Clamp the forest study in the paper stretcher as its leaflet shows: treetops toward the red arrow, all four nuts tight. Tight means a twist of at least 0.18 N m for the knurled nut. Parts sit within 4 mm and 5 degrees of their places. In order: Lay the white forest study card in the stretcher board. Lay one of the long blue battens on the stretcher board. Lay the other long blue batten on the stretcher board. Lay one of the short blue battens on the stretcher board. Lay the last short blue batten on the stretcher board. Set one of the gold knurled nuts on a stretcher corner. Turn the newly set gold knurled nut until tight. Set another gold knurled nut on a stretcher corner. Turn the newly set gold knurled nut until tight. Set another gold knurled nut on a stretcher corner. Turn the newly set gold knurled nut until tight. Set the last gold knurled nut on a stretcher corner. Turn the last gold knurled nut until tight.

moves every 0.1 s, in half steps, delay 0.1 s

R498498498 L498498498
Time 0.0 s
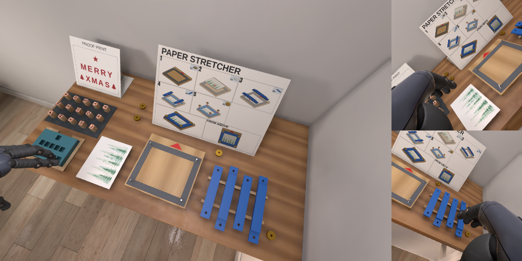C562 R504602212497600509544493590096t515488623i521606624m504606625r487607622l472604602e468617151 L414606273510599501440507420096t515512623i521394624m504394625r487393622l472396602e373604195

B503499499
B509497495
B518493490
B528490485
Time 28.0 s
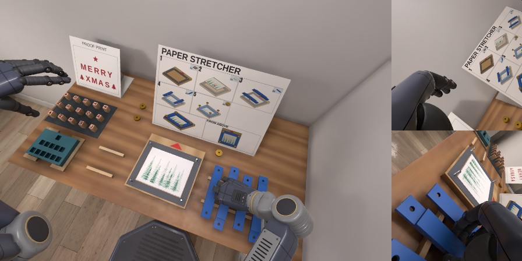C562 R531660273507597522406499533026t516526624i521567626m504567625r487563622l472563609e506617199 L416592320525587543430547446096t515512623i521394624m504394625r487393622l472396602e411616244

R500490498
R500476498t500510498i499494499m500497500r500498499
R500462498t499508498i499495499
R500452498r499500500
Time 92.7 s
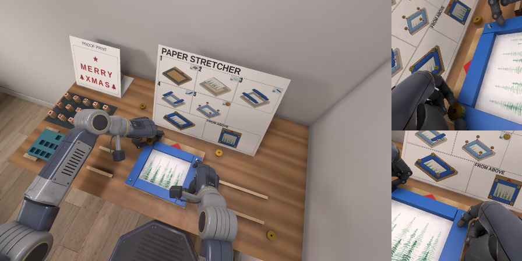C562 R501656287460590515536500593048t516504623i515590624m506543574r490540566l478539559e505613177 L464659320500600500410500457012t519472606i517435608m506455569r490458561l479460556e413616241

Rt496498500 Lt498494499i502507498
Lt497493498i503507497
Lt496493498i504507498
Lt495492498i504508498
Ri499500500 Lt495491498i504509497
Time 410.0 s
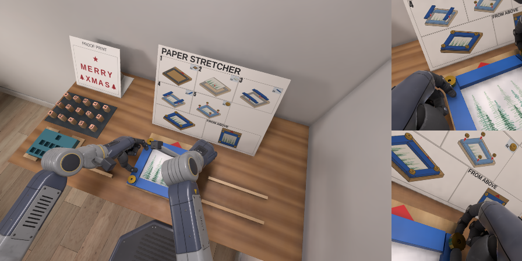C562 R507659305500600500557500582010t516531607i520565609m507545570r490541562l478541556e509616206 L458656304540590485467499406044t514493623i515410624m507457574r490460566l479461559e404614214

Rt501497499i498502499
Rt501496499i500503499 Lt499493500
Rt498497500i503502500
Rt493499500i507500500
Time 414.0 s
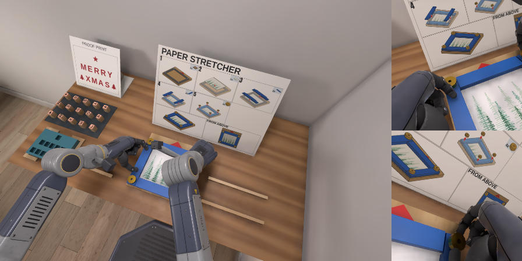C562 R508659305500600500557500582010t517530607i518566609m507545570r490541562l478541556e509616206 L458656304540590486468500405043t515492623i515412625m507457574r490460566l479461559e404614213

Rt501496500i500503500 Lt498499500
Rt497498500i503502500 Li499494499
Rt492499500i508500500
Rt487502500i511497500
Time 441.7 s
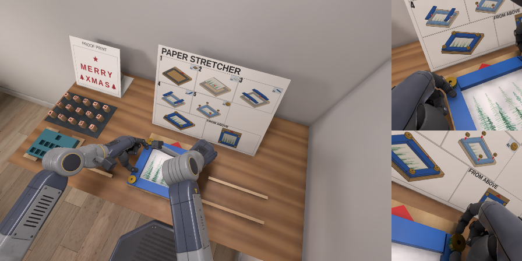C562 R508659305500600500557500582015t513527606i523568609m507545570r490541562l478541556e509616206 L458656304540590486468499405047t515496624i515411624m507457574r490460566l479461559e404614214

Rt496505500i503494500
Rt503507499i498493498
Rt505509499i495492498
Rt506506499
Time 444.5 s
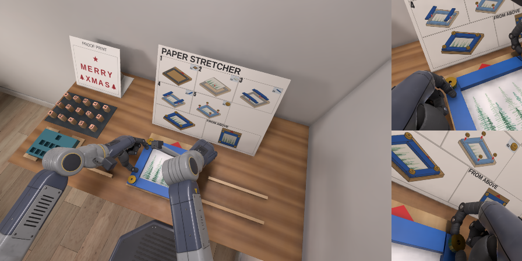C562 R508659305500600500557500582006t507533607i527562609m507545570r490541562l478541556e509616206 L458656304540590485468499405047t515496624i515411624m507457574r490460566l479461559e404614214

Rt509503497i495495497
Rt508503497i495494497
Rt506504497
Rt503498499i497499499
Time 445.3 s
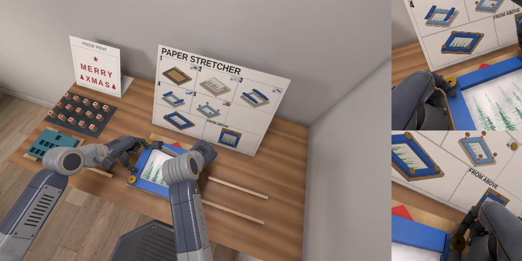C562 R508659305500600500557500582014t518527606i518567608m507545570r490541562l478541556e509616206 L458656304540590485468499405047t515496624i515411624m507457574r490460566l479461559e404614214

Rt489501500i511498500
Rt487502500i512495500
Rt491504500
Rt498505500i502494500
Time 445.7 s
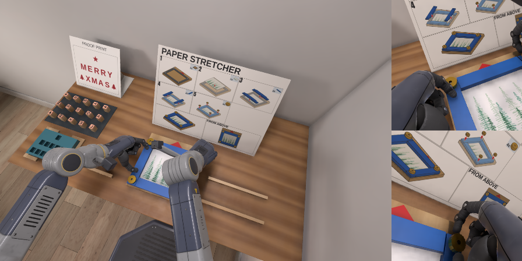C562 R508659305500600500557500582013t508527606i528567608m507545570r490541562l478541556e509616206 L458656304540590486468500405048t516496623i515411624m507457574r490460566l479461559e404614214

Rt504508499i497493498
Rt506508499i495492498 Lt495502500i499499500
Rt505505499
Rt505504498i496495498
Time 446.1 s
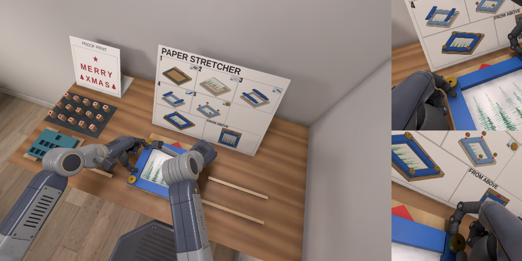C562 R508659305500600500557500582005t506533606i529561608m507545570r490541562l478541556e509616206 L458656304540590486468500405048t516496623i515411624m507457574r490460566l479461559e404614214

Rt506504498i495496498
Rt507504498i495496497
Rt507503497i494496497
Rt508503497i494495497
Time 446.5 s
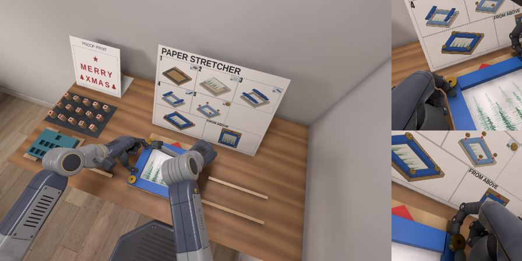C562 R507659305500600500556500583007t509532607i527563609m507545570r490541562l478541556e509616206 L458656304540590486468499405047t516496624i515411624m507457574r490460566l479461559e404614214

Rt508503497i494494497
Rt507504497i496493497 Li499500500
Ri498493497
Rt501498499i498500499
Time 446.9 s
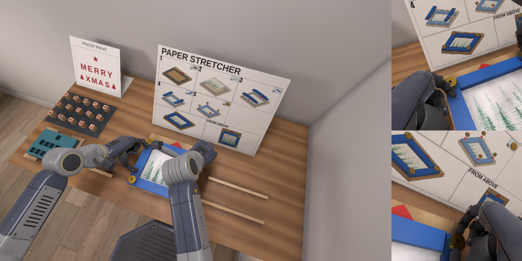C562 R508659305500600500557500582010t516530607i519565609m507545570r490541562l478541556e509616206 L458656304540590486468499405047t516496623i515411624m507457574r490460566l479461559e404614214

Rt500497499i499503499
Rt500497500i500504500
Rt496498500i504502500
Rt491500500i509500500
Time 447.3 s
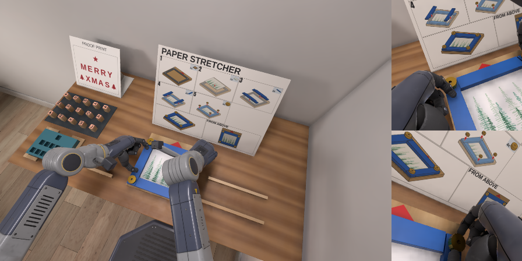C562 R508659305500600500557500582014t518527606i517568608m507545570r490541562l478541556e509616206 L458656304540590486468499405048t515496623i515411624m507457574r490460566l479461559e404614214

Rt487502500i512496500
Rt489503500i510496500
Rt495505500i504494500
Rt502507499i499493499
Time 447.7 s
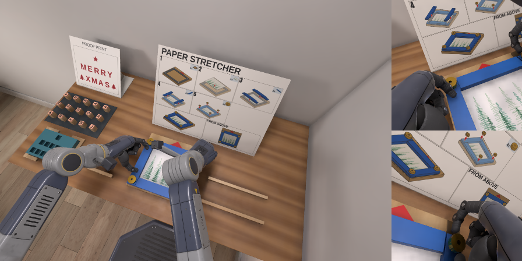C562 R508659305500600500557500582012t505528606i530565609m507545570r490541562l478541556e509616206 L458656304540590486468499405048t515496623i515411624m507457574r490460566l479461559e404614214

Rt505509499i495492498
Rt506506499i496494498
Ri496495498
R500502500t506503498 Lt496502500
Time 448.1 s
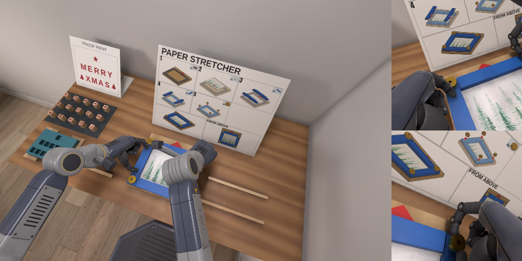C562 R508659305500600500557500582005t506533607i529561609m507545570r490541562l478541556e509616206 L458656304540590486468499405048t515496623i515411624m507457574r490460566l479461559e404614214

Rt506503498i495496498
Rt507503498i494496498
Rt508503497i494496497
Rt509503497i495495497
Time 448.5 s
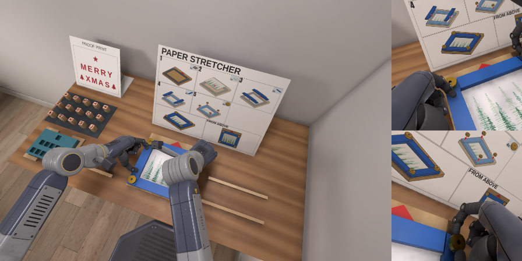C562 R508659305500600500557500582007t509533607i525563609m507545570r490541562l478541556e509616206 L458656304540590486468499405047t516496624i515411624m507457574r490460566l479461559e404614214

Rt508503497i496494497
Rt507503497i497493497
Rt503498499i497499499
Rt501497499i498502499
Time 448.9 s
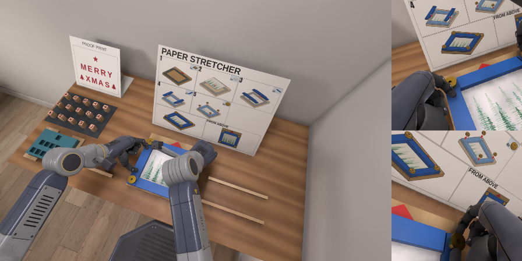C562 R508659305500600500557500582010t517530607i519565609m507545570r490541562l478541556e509616206 L458656304540590486468499405047t516496624i515411624m507457574r490460566l479461559e404614214

Rt500496500i499504500
Rt498497500i502503500
Rt493499500i507501500
Rt489502500i512497500
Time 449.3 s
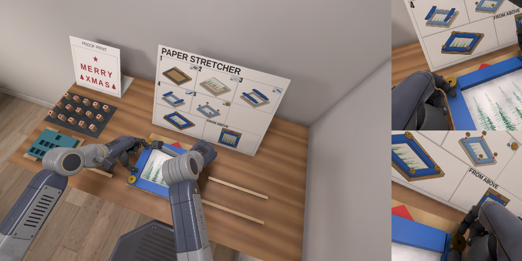C562 R508659305500600500557500582016t517526606i518569609m507545570r490541562l478541556e509616206 L458656304540590486468499405047t516496624i515411624m507457574r490460566l479461559e404614214

Rt488503500i512495500
Rt493504500i507494500
Rt498506500i500494499
Rt504508499i496492498 Li500500501
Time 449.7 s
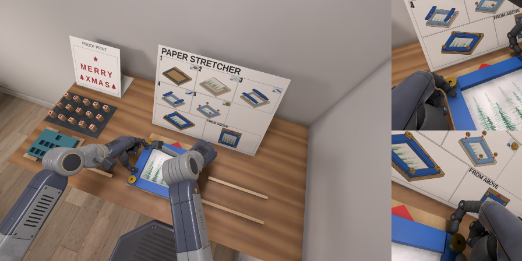C562 R508659305500600500557500582011t504529606i531564609m507545570r490541562l478541556e509616206 L458656304540590486468499405047t516496624i515411624m507457574r490460566l479461559e404614214

Rt505508498i495492497 Li500500501
Rt505505499i496495498 Li499500500
Rt506504498i496496498 Lt495502500i499500500
Rt506504498i495496498
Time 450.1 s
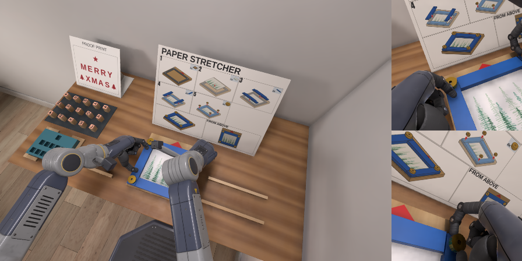C562 R507659305500600500557500582005t506533607i529560608m507545570r490541562l478541556e509616206 L458656304540590486468500405047t516496624i515411625m507457574r490460566l479461559e404614214

Rt507504498i495496498
Rt508503497i494496497
Rt509503497i495495497
Rt509503497i495494497
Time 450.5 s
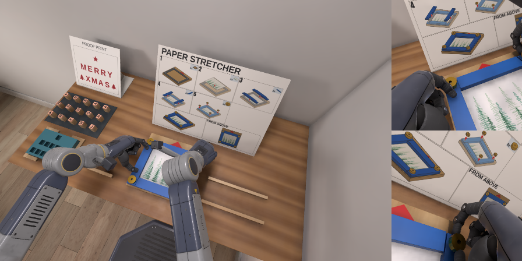C562 R508659305500600500557500582007t510532607i525564609m507545570r490541562l478541556e509616206 L458656304540590486468499405047t516496624i515411624m507457574r490460566l479461559e404614214

Ri496493497 Li500500499
Rt505504497 Lt496502500
Rt502498499i498500499
Rt501496499i499504499
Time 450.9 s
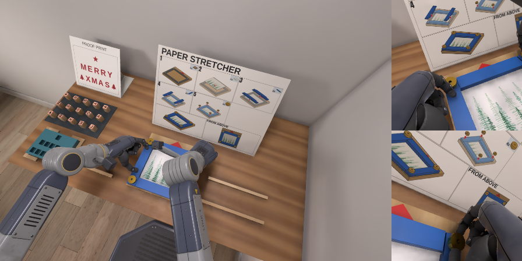C562 R508659305500600500557500582010t517530607i518565609m507545570r490541562l478541556e509616206 L458656304540590485468499405047t516496624i515410623m507457574r490460566l479461559e404614214

Rt500497500i501504500 Lt495501500
Rt495499500i505502500 Li499500501
Rt490501500i510499500
Rt487502500i512496500
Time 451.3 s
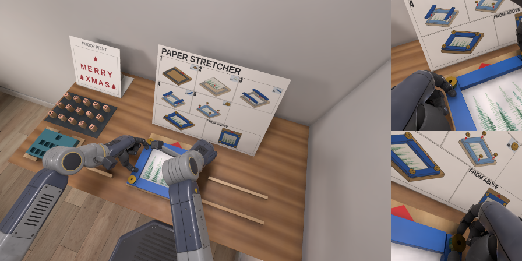C562 R508659305500600500557500582016t516526606i519569609m507545570r490541562l478541556e509616206 L458656304540590485468498405047t516496624i515410623m507457574r490460566l479461559e404614214

Rt491503500i509495500
Rt496505500i503494500
Rt502507499i497492498 Lt495502499
Rt505509498i495492497 Li499500500
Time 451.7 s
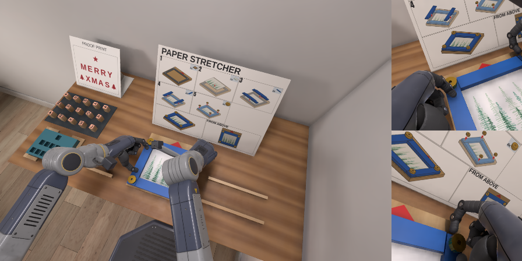C562 R508659305500600500557500582010t504530606i531564609m507545570r490541562l478541556e509616206 L458656304540590485468499405047t516496624i515411624m507457574r490460566l479461559e404614214

Rt506506499i496494498
Rt505504499
Rt506503498i496496498
Rt507503498i495496498 Li499501501
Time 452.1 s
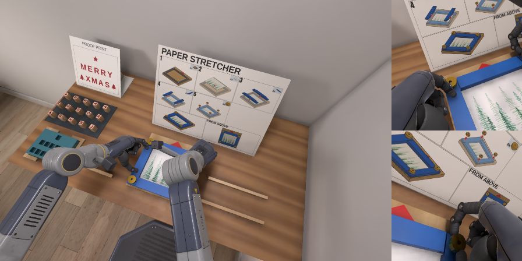C562 R508659305500600500557500582005t506533607i529561608m507545570r490541562l478541556e509616206 L458656304540590486468499405048t516496623i515411624m507457574r490460566l479461559e404614214

Rt507503498i494496498
Rt508503497i494496497
Rt508503497i494495497
Rt508503497
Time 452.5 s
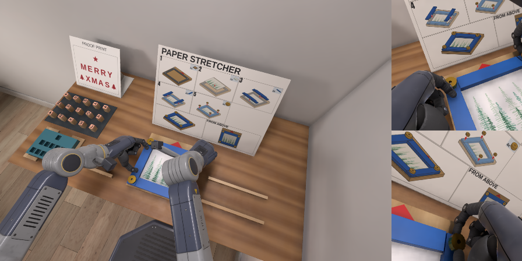C562 R507659305500600500557500582008t511532607i523564609m507545570r490541562l478541556e509616206 L458656304540590486468500405047t516496623i515411625m507457574r490460566l479461559e404614214

Ri497493497
Rt502498499i498499499
Rt501497499i499503499
Rt500496500i500504500 Li499500499
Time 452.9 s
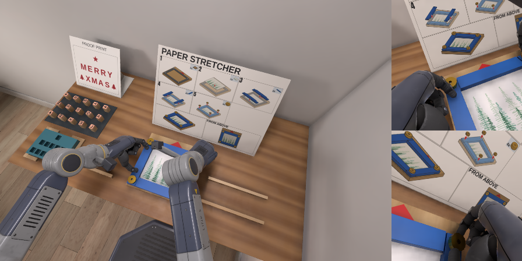C562 R508659305500600500557500582011t518530607i517565609m507545570r490541562l478541556e509616206 L458656304540590486468500405048t515496623i515411625m507457574r490460566l479461559e404614214

Rt497498500i503503500 Lt496501500
Rt492500500i508500500
Rt488502500i512497500
Rt488503500i511495500
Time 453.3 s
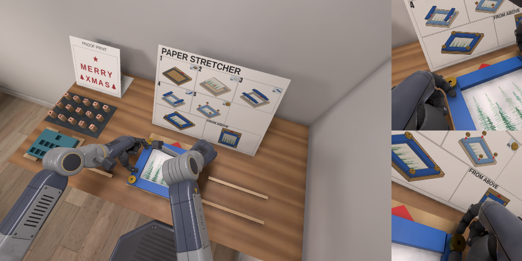C562 R508659305500600500557500582016t514526607i521569609m507545570r490541562l478541556e509616206 L458656304540590485468499405048t516496623i515411623m507457574r490460566l479461559e404614214

Rt494504500i506494500
Rt500506499i499493499 Lt496501501
Rt505508499i496492498 Li500501501
Rt506507499i495493498 Lt496500501
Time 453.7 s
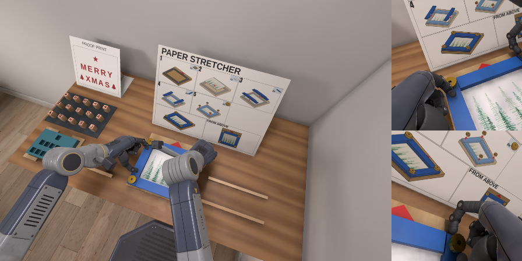C562 R508659305500600500557500582008t504531606i531562608m507545570r490541562l478541556e509616206 L458656304540590485468499405048t516496624i515410623m507457574r490460566l479461559e404614214

Rt505505499i496495498
Rt506504498i496496498
Rt506504498i495496497 Lt495501499i499501500
Rt507503498
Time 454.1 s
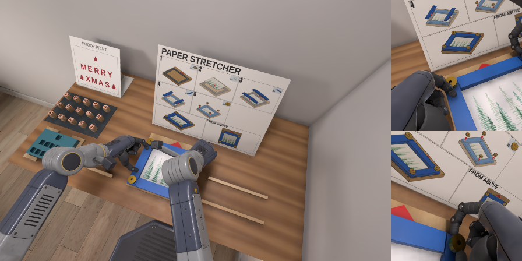C562 R507659305500600500557500582006t507532607i528561609m507545570r490541562l478541556e509616206 L458656304540590485468499405047t516495625i515411624m507457574r490460566l479461559e404614214

Rt508503497i494496497
Rt508503497i494495497
Rt508503497i494494497
Rt507504497
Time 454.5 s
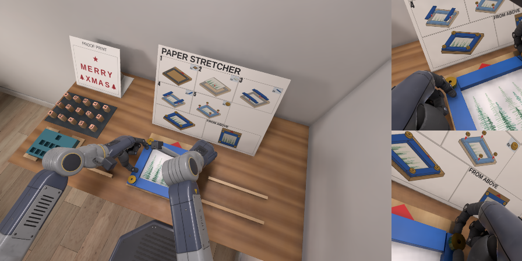C562 R507659305500600500557500582008t512532607i522565609m507545570r490541562l478541556e509616206 L458656304540590485468499405047t516496624i515410624m507457574r490460566l479461559e404614214

Rt504498499i498498499
Rt502497499i499501499
Rt501496499i499503499
Rt499498500i501503500 Li499501501
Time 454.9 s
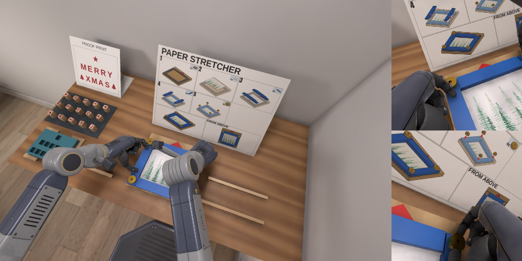C562 R508659305500600500557500582012t517528607i518566609m507545570r490541562l478541556e509616206 L458656304540590486468499405047t516496624i515411624m507457574r490460566l479461559e404614214

Rt494499500i506501500
Rt489501500i511498500 Lt496500500
Rt487503500i512496500
Rt492504500i508495500 Lt496499500i499501500
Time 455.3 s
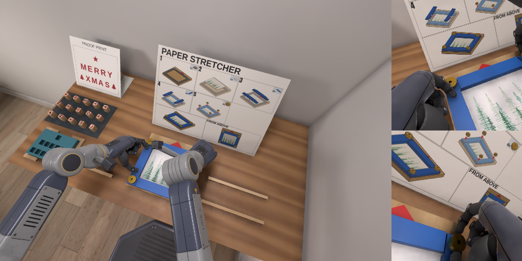C562 R507659305500600500557500582015t512527606i523568609m507545570r490541562l478541556e509616206 L458656304540590486468500405047t516496624i515411625m507457574r490460566l479461559e404614214

Rt498506499i502494499
Rt504507499i497492498
Rt505508499i495492498
Rt505505499 Li499501500
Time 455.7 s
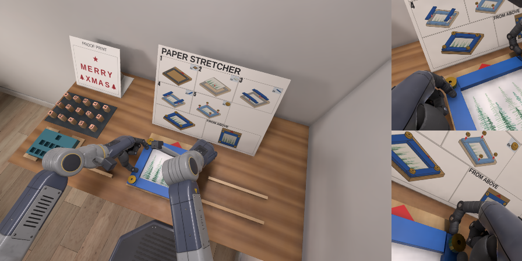C562 R508659305500600500557500582006t505532606i530561608m507545570r490541562l478541556e509616206 L458656304540590486468500405047t516496624i515411624m507457574r490460566l479461559e404614214

Rt506504499i496496498 Lt496498500
Ri495496498
Rt508503498i495496497
Rt508503498i495496497
